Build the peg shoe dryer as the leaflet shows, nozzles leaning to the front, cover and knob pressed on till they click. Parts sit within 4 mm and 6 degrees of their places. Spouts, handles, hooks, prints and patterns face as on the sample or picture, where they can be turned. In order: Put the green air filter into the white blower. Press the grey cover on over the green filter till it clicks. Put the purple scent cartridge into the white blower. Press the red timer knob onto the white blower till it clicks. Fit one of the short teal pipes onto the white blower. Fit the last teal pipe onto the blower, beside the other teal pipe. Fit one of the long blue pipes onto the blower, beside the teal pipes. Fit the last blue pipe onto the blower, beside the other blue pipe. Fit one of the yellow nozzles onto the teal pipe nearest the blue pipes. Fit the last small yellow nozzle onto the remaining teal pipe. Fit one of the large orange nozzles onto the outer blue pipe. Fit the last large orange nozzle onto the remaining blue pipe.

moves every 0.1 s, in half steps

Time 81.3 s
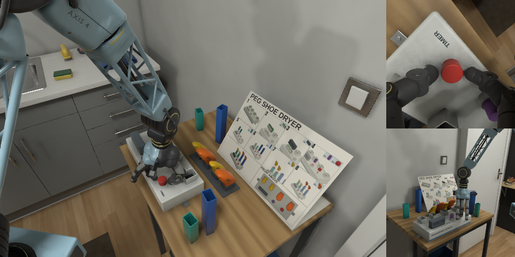C540 R467664386491600503404491525039t500469674i530598675m500531678r470598675e443498327

R511438481500512500500t500491502i500519488r500517490
R523430466500526500500t500496501i500517488r500515489
R532434444498534498500i500512491r500513490
R540444427498536498500i500508494r500510492
R546454417498536498500i500504497
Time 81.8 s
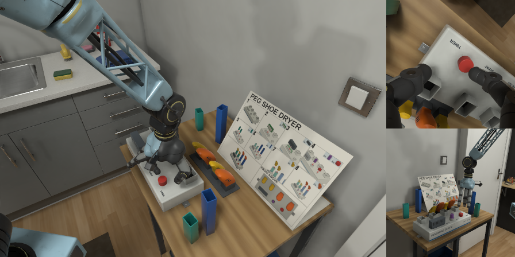C540 R474647375493600504412492546053t500461676i530623658m500537678r470622659e429490314

R549464411498536498500r500503498
R549472409496536500500
R547480407496536500500
R545488413496534498500
R538496425498528498500
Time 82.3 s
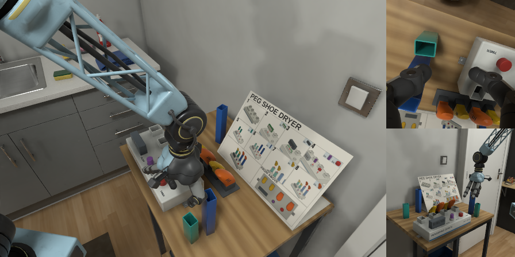C540 R487640352495600505431493572053t500461676i530625657m500537678r470625657e422487305

R528504442498522498500
R519510459498516498500
R509510481498508500500
R500504494498502500500
hold
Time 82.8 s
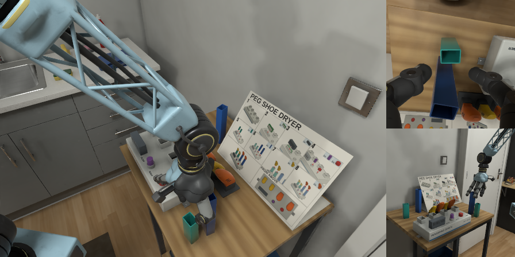C540 R492641343496600504441494580053t500461676i530625657m500537678r470625657e423487304

hold
hold
hold
R498502500
hold
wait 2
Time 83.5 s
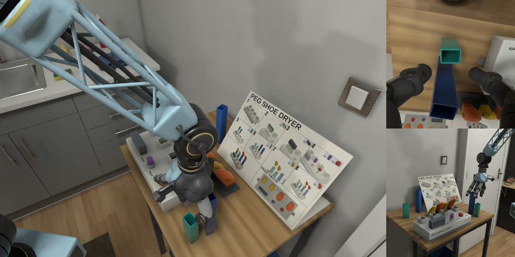C540 R492641343496600504441495580053t500461676i530625657m500537678r470625657e423487304

R496520498
R494540498500496498500
R494554498500494498500
R494558500502494500500
R494556500
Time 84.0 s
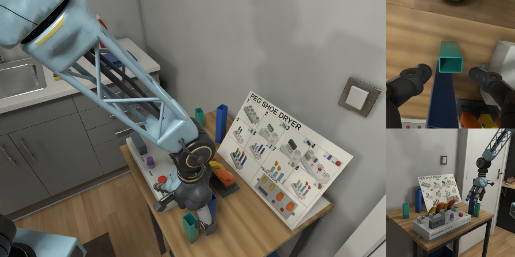C540 R492652343497600504438495578053t500461676i530625657m500537678r470625657e432490306

R496548500
R496538500500500498500
R496528500
hold
R496504498
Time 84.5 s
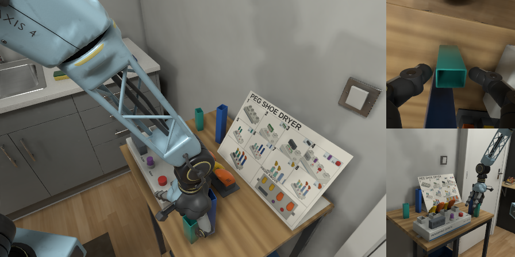C540 R492661343497600504438495578053t500461676i530625657m500537678r470625657e440493309

hold
hold
Rt500501500m500498500
Rt500505500m500495500
Rt500508500m500492500
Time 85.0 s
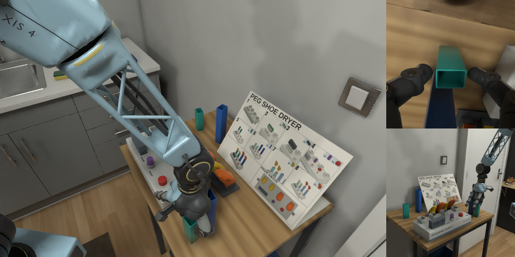C540 R491661343497600504438495578048t500463676i530625657m500534678r470625657e439493308

Rt500511500m500489500
Rt500508500m500494500
Rt500510498i500499501m500485496r500498501
Rt500523491i500496504m500463483r500495504
Rt500537482i500492507m500444466r500493506
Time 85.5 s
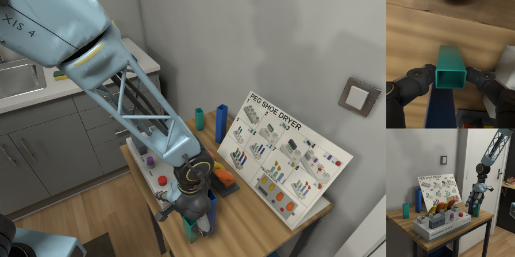C540 R491661343497600504438495578033t500470675i530622659m500527677r470621660e439493308

Rt500539480i500491507m500443463r500492506
Rt500540480i500492506m500442463r500492506
Ri500492506r500492506
Ri500492505r500492505
Ri500492505r500492505
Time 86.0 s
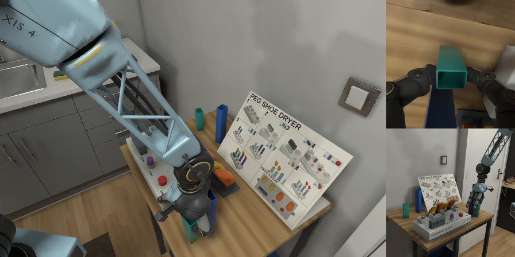C540 R491661343497600504438495578032t500472675i530609669m500527677r470609669e439493309

R498498498i500494504r500492505
R498484498500498500500i500493504r500492505
R498464500500494500500r500492505
R498442498502484500500
R498424498502476500500i500497501
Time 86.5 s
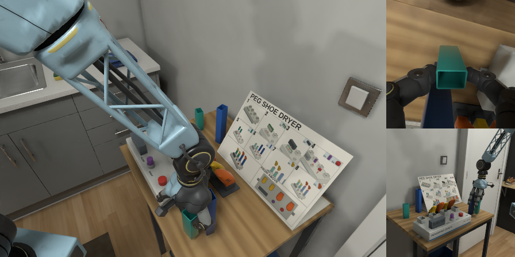C540 R491651343497600505432494573032t500472675i530601674m500527677r470599675e433490306

R498408502502470498500i500497501r500499500
R495402512504464498500i500497501
R487418541504462500500i500496502
R478442573502462502500r500498501
R472464598502462502500
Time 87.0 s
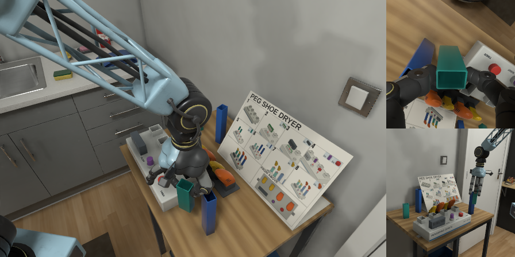C540 R488630355495600506412493546032t500472675i530596676m500527677r470597675e416485303

R472476604504462502500
R468484602504462502500
R468490604504464502500
R468494606504464500500
R468496606506462500500
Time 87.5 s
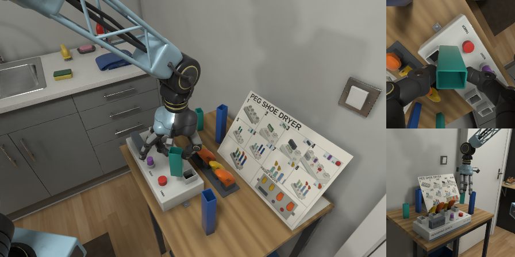C540 R480627383492600505401492513032t500472675i530595676m500527677r470596676e422487309

R468498604506462502500
R468502604504462502500e563526539
R470504604504462502500
R468504604504462502500
R466506606504464502500
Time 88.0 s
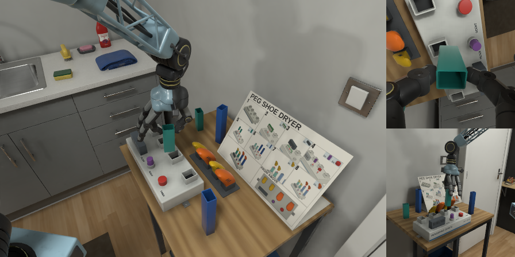C540 R472627411488599504403489477032t500472675i530595676m500527677r470596676e435493320

R468510604504464502500
R471512594504466502500
R476514582504470502500
R479516565504476502500
R485516545502484502500
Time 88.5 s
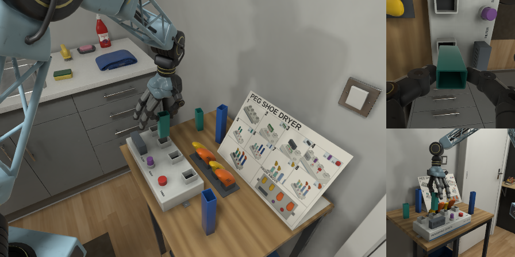C540 R466631433485599502413487452032t500472675i530595676m500527677r470596676e446503335

R492510519502492500500
hold
hold
R496500498
hold
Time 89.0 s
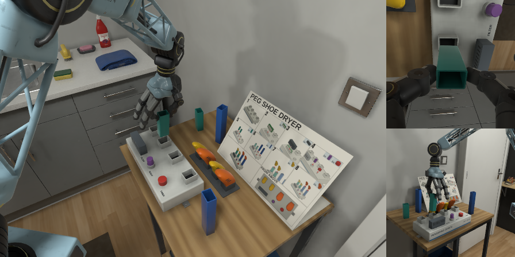C540 R465632435485599502414488450032t500472675i530595676m500527677r470596676e447504337

hold
R496500498
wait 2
R496508494498498500500
R495516492
R494524494
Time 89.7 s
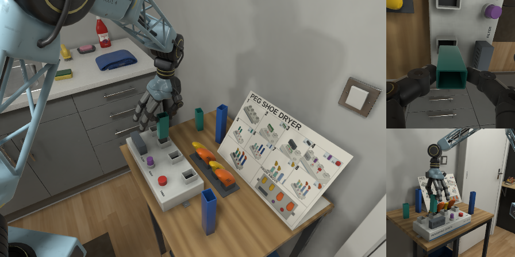C540 R465634434484599501415487449032t500472675i530595676m500527677r470596676e448505337

R496526496
R498522498
R498516498
R500508498
R502504496
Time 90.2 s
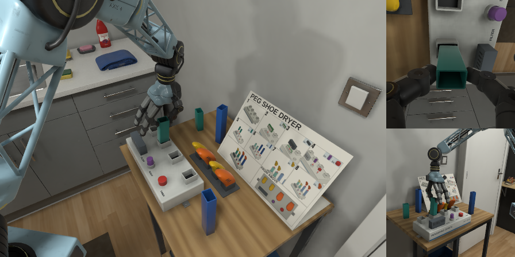C540 R465638434485599501415487449032t500472675i530595676m500527677r470596676e449506339

hold
R500502498
R496502500498498496500
R492504501497498492500
R486506505495500488500
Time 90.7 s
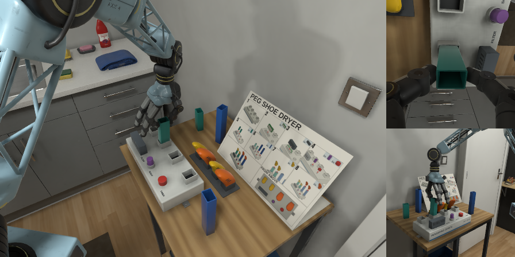C540 R465639434488599499415490449032t500472675i530595676m500527677r470596676e449506340

R484508505495500488500
R486510503495500490500
R488512501497500492500
R492512499
hold
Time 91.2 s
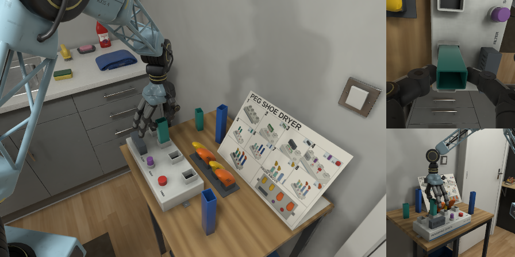C540 R463640435496600497414494449032t500472674i530595676m500527677r470596676e444506344

R496508496
hold
R496508498
R496514496
R496520496
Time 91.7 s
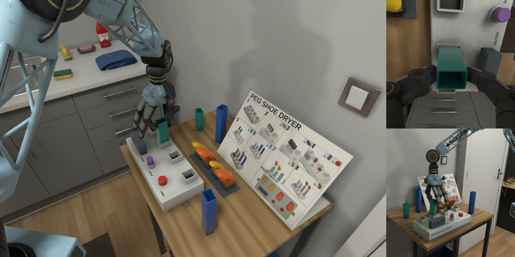C540 R463641435496600497414494449032t500472674i530595676m500527677r470596676e444506344

R496524496
R496524498
R496524498
R496524498
R496524496
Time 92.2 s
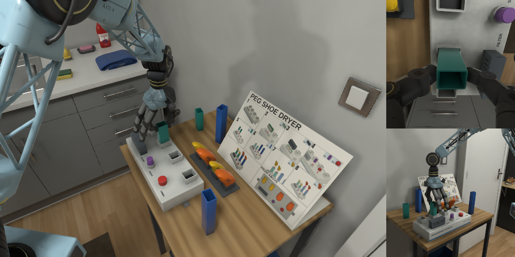C540 R463645435496600497414495449032t500472674i530595676m500527677r470596676e445507346

R496522496
R496522498
hold
R496514498
R496508498
hold
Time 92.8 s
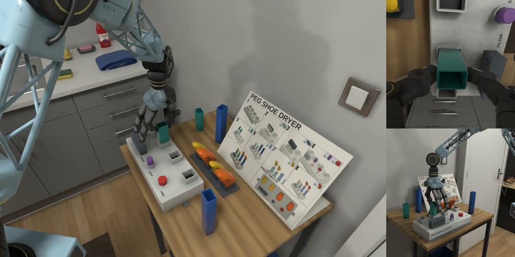C540 R463645435495600497414494449032t500472674i530595676m500528677r470596676e446507346

R496508498
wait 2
Rt500521493m500466487
Rt500501500m500499500
Rt500499500m500500501
hold
Rt500500499m500499500
Rt500500499m500500499
Rt500496500i500502499m500504499r500502499
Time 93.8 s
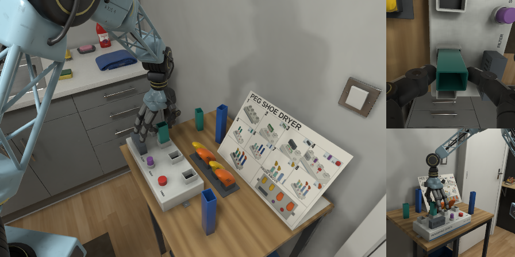C540 R463646435495600497414494449038t500469674i530595676m500530678r470596676e446508346

Rt500493501i500515492m500506499r500515492
Rt500492501i500517491r500517490
Rt500495501i500516490m500503500r500516490
Rt500498501i500513490m500501501r500513491
Ri500510492r500512490
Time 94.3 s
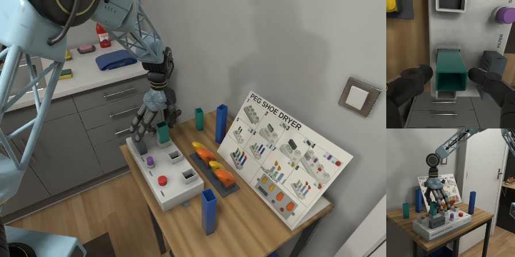C540 R463646435495600496414494449050t500462675i530614666m500536678r470615665e446508346

Ri500511492r500509492
Rr500506495
Ri500504497
hold
hold
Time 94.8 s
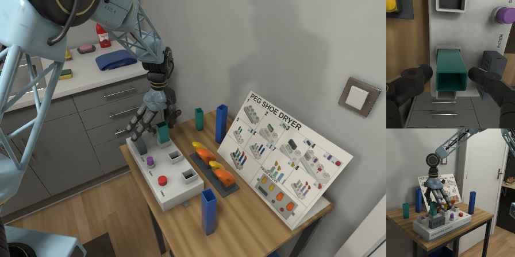C540 R463646435495600496414494449051t500462676i530624657m500536678r470625657e446508346

R498500498
hold
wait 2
R498480498t500499500m500501500
R502458500
R509440511500504500500
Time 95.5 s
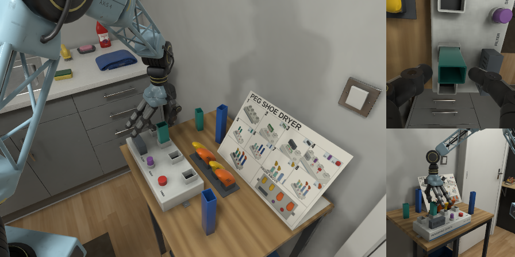C540 R463640435495600497414494450051t500462676i530625657m500536678r470625657e444506344

R520438524500506500500
R541450547500508500500
R555470564500508500500
R562490575500510500500
R564502577500510500500
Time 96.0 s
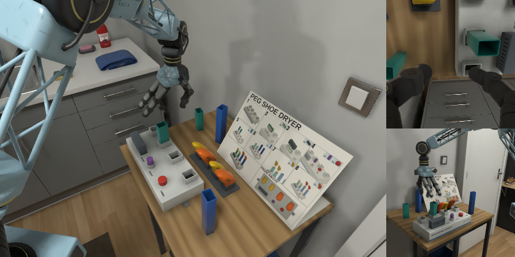C540 R476631451494600497410493457052t500461676i530625657m500536678r470625657e448511350

R564510577502510498500
R564518577502508498500
R562522577502508498500
R560526575502510498500
R555528566502510496500
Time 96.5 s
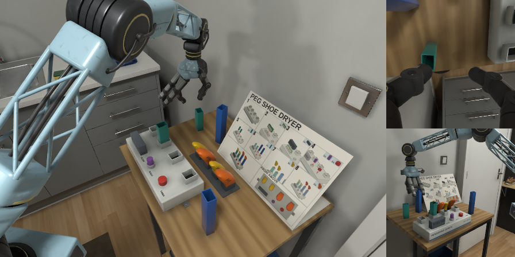C540 R494635471494600497407493464052t500461676i530625657m500536678r470625657e458530366

R546528556502508496500
R533528541502506498500
R520526528
R509516513500502498500
hold
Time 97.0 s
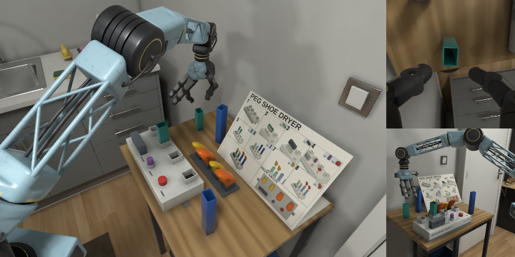C540 R501641480495600497405494468052t500461676i530625657m500536678r470625657e461543376

R496498498502500498500
R498500498
hold
R496504498t500502500m500498500
R496518498t500501500m500499500
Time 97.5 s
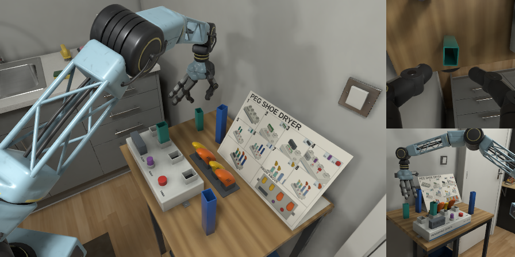C540 R501641480495600498405495468051t500462676i530625657m500536678r470625657e461543376

R496536498t500510498i500498501m500484496r500498501
R496554498t500501500i500500499m500498500r500500499
R494562498t500501500i500501499m500498500r500501499
R494558496t500500501m500504502
R494550496
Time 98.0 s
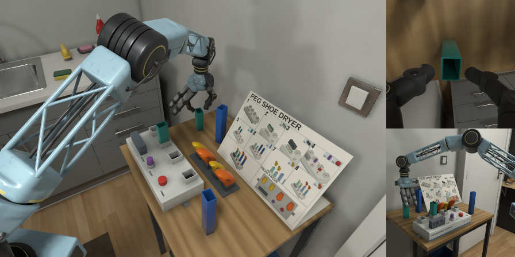C540 R500655479495600498405495468043t500465676i530625656m500531678r470625656e462547378

R496540496m500501500
R496528498
R498514498
hold
hold
hold
